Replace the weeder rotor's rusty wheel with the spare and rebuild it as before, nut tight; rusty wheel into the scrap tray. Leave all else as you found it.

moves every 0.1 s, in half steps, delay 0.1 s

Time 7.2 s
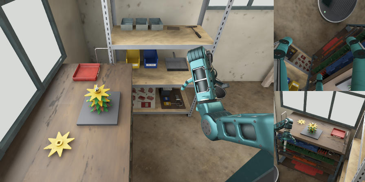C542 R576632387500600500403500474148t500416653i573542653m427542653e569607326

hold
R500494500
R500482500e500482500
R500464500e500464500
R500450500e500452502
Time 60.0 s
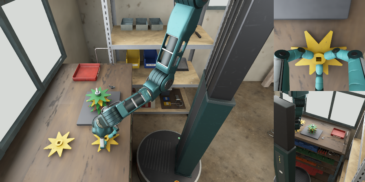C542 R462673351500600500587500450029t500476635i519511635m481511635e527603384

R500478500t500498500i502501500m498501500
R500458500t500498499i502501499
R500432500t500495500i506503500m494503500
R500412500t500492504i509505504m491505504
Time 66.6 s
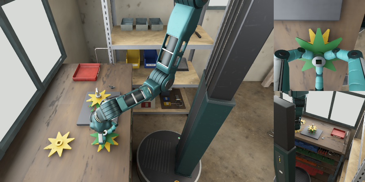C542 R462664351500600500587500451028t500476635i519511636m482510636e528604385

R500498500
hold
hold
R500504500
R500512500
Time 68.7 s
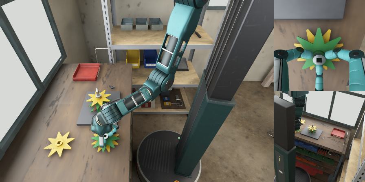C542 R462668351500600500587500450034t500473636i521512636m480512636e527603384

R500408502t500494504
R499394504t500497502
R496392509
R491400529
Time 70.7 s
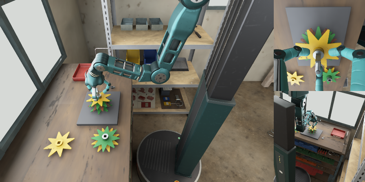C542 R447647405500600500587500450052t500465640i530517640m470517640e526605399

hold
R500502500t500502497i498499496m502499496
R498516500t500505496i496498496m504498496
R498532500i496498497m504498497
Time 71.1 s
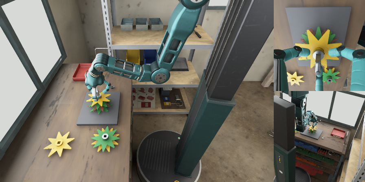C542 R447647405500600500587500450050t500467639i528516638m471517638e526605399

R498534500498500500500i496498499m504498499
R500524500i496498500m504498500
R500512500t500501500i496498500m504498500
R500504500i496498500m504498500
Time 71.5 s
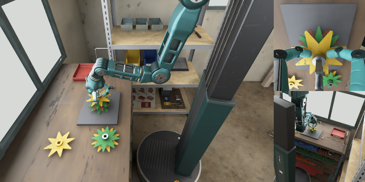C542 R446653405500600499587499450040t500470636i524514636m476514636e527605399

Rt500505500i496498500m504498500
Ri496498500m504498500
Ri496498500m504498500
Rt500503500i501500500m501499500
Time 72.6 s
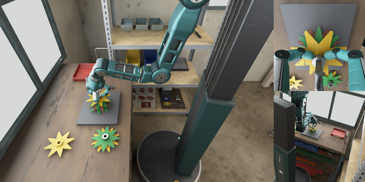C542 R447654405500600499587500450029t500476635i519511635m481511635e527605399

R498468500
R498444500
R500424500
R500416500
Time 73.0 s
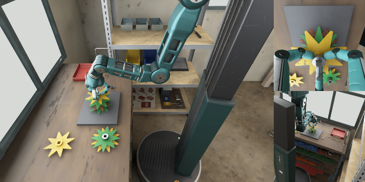C542 R447648405500600499587499450028t500476635i519511635m481511636e526605399

R501422496
R506436479
R512448455
R521470427
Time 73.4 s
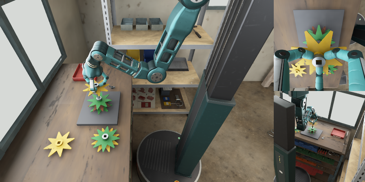C542 R447632404500600499587500450028t500476635i519511635m481511636e522603399

R527488403
R532498392
R532500390
R532502390
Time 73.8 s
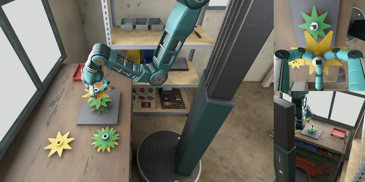C542 R452628385500600500587500450028t500476635i519511635m481511636e522603393

R532508392
R530526398
R527548407
R521572429
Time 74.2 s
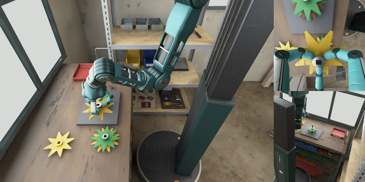C542 R458631363500600500587500450028t500476635i519511635m481511636e524603386

R515590452
R508598477
R503592492
R500568500
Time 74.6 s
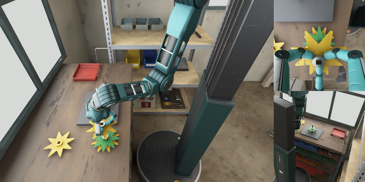C542 R461648351500600500587500450028t500476635i519511635m481511636e527603384

R500542502
R500518502
hold
hold
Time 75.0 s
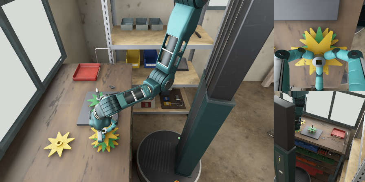C542 R462659351500600500587499450028t500476635i519511635m481511636e528604385

hold
hold
R500504500
R500512498
R500522498
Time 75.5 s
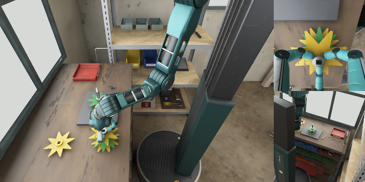C542 R462660351500600499587500450028t500476635i519511635m481511636e528604385

R500524498
R502522498
R502514500
R500506500
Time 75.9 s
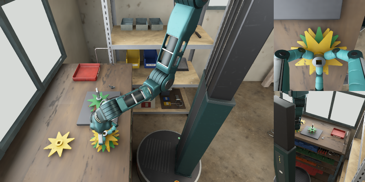C542 R462664351500600499587499450028t500476635i519511635m481511636e528604385

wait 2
R500502500t500510495i486491490m514492490
Rt500503498i495497497m505497497
R500500500t500499500i500500501m500500501
R500494500t500498500i501501500m499501500
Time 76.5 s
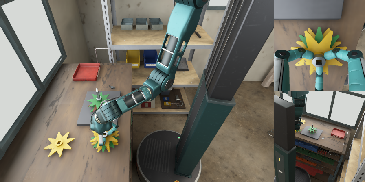C542 R462665351500600499587500450029t500476635i519511635m481511636e528604385

R500478500t500498500i502501500m498501500
R500458500t500498499i502501499m498501499
R500428500t500495500i505503500m494503500
R500406502t500492503i509505504m491505504
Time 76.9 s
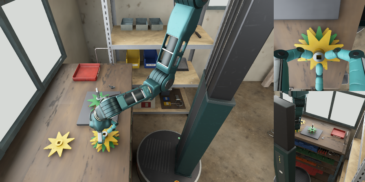C542 R462659351500600499587500450034t500473635i521512635m479512636e528604385

R499394508t500493504m492505504
R495396519
R485414548
R476440579t500500501i501501501
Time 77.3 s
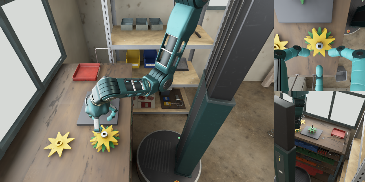C542 R461638354500600499587500450051t500466639i529517639m471517639e526603384

R472470601502498498500
R468490608
R468498610
R468500608t500499500
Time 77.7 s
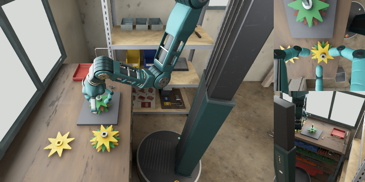C542 R456632371500600500587499451052t500466640i530517640m470517640e524603389

R468500608
R469506606
R471528596
R476552579
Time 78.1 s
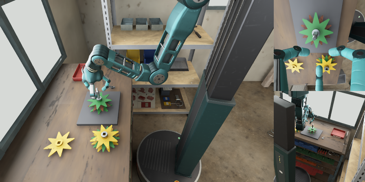C542 R449633397501600500587499451053t500465640i530517640m470517640e523604396

R488576547
R497584518
R502568500
R501544496
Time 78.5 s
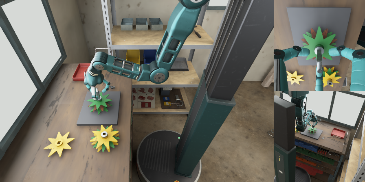C542 R446648406501600500587499451053t500465640i530517640m470517640e525604399

R498520498
hold
hold
hold
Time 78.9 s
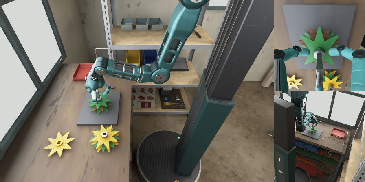C542 R446652405501600500587500451053t500465640i530517640m470517640e527605399

R502516498t500502498i498499496m502499497
R505532497500502502500t500506497i496498496m504498497
R502534498t500505497i496498497
R500524500i496498499m504498499
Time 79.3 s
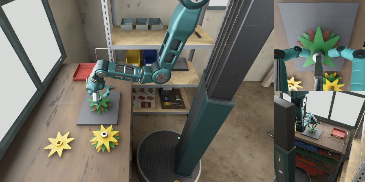C542 R447656405500600500587500450047t500468637i527516637m473516637e528605399

R500514500i496497500m505497500
Rt500501500i496498500
Ri496498500m505497500
Rt500503500i496498500m505497500
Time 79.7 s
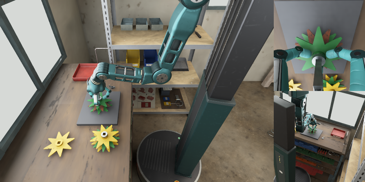C542 R447658405499600500587500450038t500471636i523513636m477513637e528605399

Rt500505500i496498500m505497500
Rt500505500i496498500m505497500
Rt500501500i499500500m501500500
Rt500504497i493496495m508496495
Rt500510493i485492489m515492488
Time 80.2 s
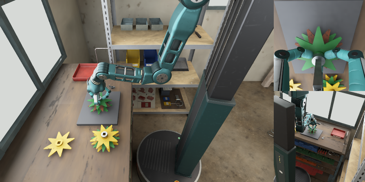C542 R447658405500600500587500450031t500474637i520512637m481511637e528605399

Rt500515491i480489485m520489484
R500498500
R500494500
R500480500
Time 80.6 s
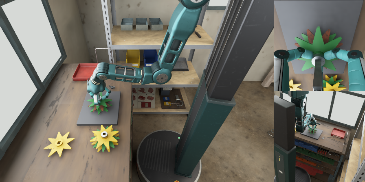C542 R447659405500600500587500450028t500475636i519511635m482510636e528605399

R498460500
R498428500
R500406500
R500398500
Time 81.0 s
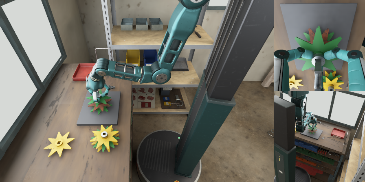C542 R447651405500600500587500450028t500475636i519511636m482510636e527605399

R500406498
R505424481
R511444459
R520470432
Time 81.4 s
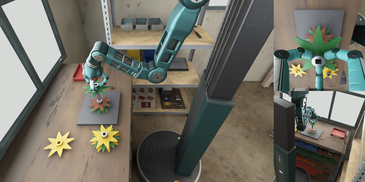C542 R447634404499600500587501450028t500475636i519511636m482510636e522604399

R526488409
R531498396
R531500394
R529502395
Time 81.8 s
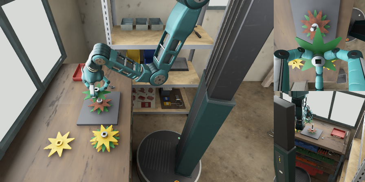C542 R452628386499600500587501450028t500475636i519511636m482510636e523603393

R528504399
R528516401
R527534405
R524558421
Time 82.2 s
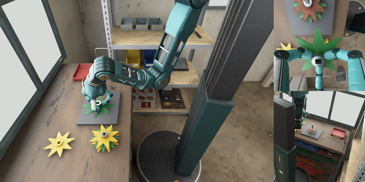C542 R458630365499600500587501450028t500475636i519511636m482510636e524603386

R519576440
R510584465
R505580485
R501560496
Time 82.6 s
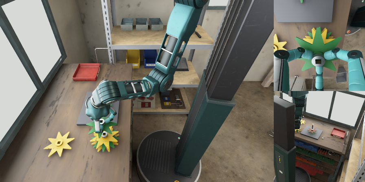C542 R462645351500600501587501450028t500475636i519511636m482510636e526603384

R500538500
R500516500
hold
hold
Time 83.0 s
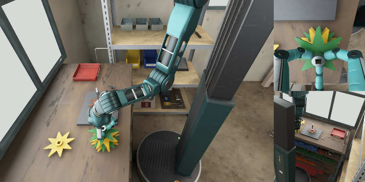C542 R462654351500600500587500450028t500475636i519511636m482510636e528604384

hold
hold
R502504500
R502512500
R502520498
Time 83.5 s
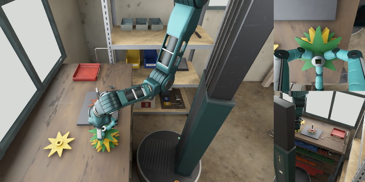C542 R462655351500600500587500450028t500475636i519511636m482510636e528604384

R500522498
R500518498
R500512500
R500506500
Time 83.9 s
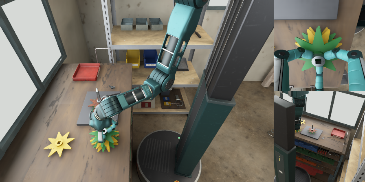C542 R462659351500600500587500450028t500475636i519511636m482510636e528604385

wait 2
R500500500t500507496i490494494m510494493
Rt500501500i499500500m501500500
R500498500t500499500i501500500m499500500
R500494500t500498500i501501500m499501500
R500488500t500498500i502501500m498501500
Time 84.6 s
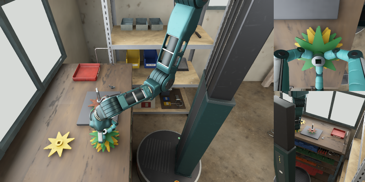C542 R462660351499600500587500450029t500474636i519511636m482510636e528604385

R500476500t500497499i502501499m498501499
R500460500t500493502i508505501m491505501
R500446500t500494502i508504502m491505502
R500452500t500497502
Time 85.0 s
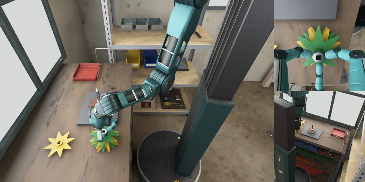C542 R462655351499600500587500450037t500470636i522513636m479512636e528604384

R502468500
R500486500
R500494500
hold
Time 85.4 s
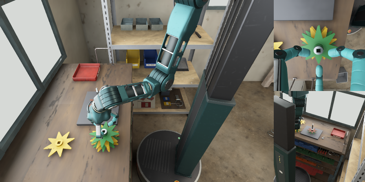C542 R462648351499600500587500450049t500467638i528516638m472516638e527603384

hold
hold
Rt500494505i506503505m494503505
Rt500480512i519511513m481511513
Rt500461515i532518515m468518515
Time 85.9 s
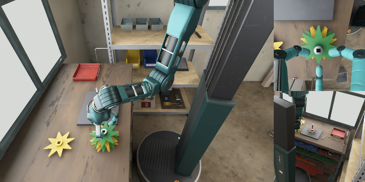C542 R462647351499600500587500450055t500464641i531518640m469518641e527603384

Rt500459509i537521509m463521509
Rt500472503i525514503m475514503
Rt500484499i515509499m485509499
hold
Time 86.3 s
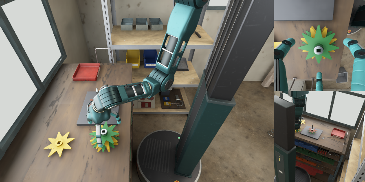C542 R462647351500600500587500450142t500421653i568540653m431540653e527603384

hold
Rt500498500
hold
R500498500t500506500i497499500m502499500
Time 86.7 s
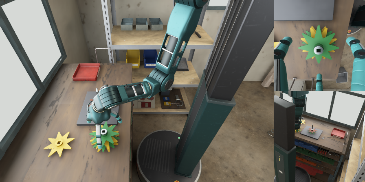C542 R462647351500600500587500450148t500415653i573542652m427542653e527603384

R500488500t500512500i493496500m507496500
R500474502t500512500i490494500m510494500
R497450508t500509500i490494500m509495500
R493432519502498500500t500506500i490494500m509495500
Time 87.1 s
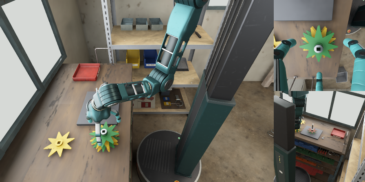C542 R462644351499600500587500450131t500427653i564537653m435537653e527603383

R486424542502494500500t500505500i490494500m509495500
R480432566500492498500t500504500i490494500m509495500
R475454585500492498500t500505500i490494500m509495500
R472476599500490500500t500507500i490494500m509495500
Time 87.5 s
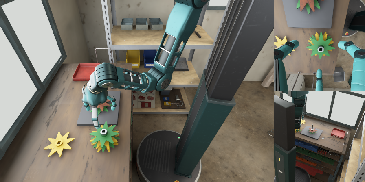C542 R459629361500600500589500454110t500433653i553530653m446531653e524603384

R471492605500490500500t500508500i490494500m509495500
R471498605500490500500t500508500i490494500m509495500
R470500602502490500500t500508500i490494500m510494500
R470502602502490500500t500508500i490494500m510494500
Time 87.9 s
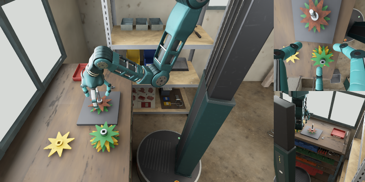C542 R453627382500600500592500460088t500443653i541524653m456526653e523603392

R470510600502490500500t500508500i489494500m510494500
R473524593500490500500t500509500i495497500m511494500
R480554568500492500500t500512499i495497499m505497499
R489584537t500512499m506497499
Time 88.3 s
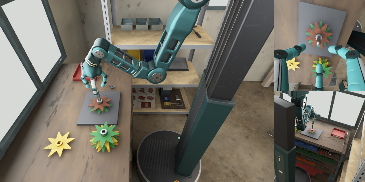C542 R447631402501600500594499467064t500453653i531518653m468519653e522604398

R498594514t500513500i497498500
R502586502t500505499i492495498m509495498
R500562498t500501500i499499500m501499500
R500538498t500502500i498499500m501499500
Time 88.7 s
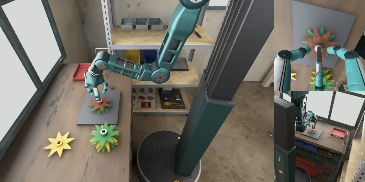C542 R447649406501600500595499468047t500465652i526515652m474515652e527605400

R500518498i503502501m497502501
hold
hold
hold
R500514500t500505500i496498500m504498500
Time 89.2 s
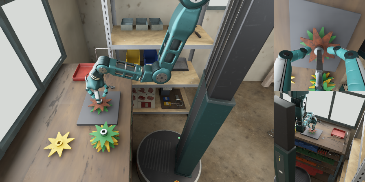C542 R447652405500600500595500468048t500467653i528516652m472516652e528605400

R500528500
R500530500t500505500
R500520500500500502500t500505500i496498500m504498500
R500510500t500505500i496498500m504498500
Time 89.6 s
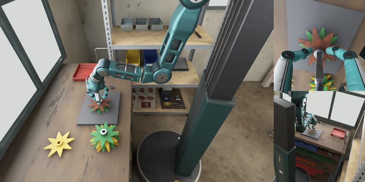C542 R446657405500600500595500468040t500472652i525514652m475514652e529605400

Rt500505500i496498500m504498500
Rt500505500i496498500m504498500
R500500500t500505500i496498500m504498500
Rt500501500i496498500m504498500
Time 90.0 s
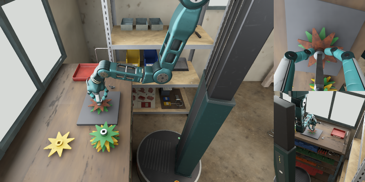C542 R446658405500600500595500468030t500478653i521512652m479512652e529605400

Ri500500501m504498500
Rt500503499i498499499m502499499
Rt500508497i492496496m507496497
Rt500512495i487492493m511494494
Rt500510496i490494495m509495496
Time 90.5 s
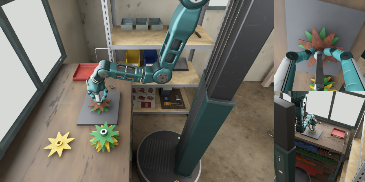C542 R446658405500600500595500468026t500479653i519511652m482510652e529605400

hold
hold
hold
R500494500
R500480500
